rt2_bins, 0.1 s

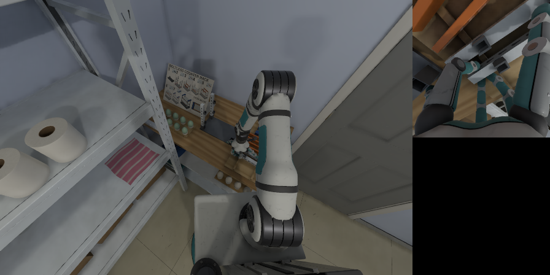R 504 -65 33, -6 -8 -99, -77 64 0, 19, tips 0 -18 146, 108 -35 134, 10 14 146, -9 14 146, -108 -35 134. Base. Camera 15 182 952, 57 -3 -82, -6 -100 0

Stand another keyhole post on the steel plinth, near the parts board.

0 127 127 137 127 128 128 250 128 128 128 126 129 130 128 128 128 128 128 128 130 129 130 128 128 128
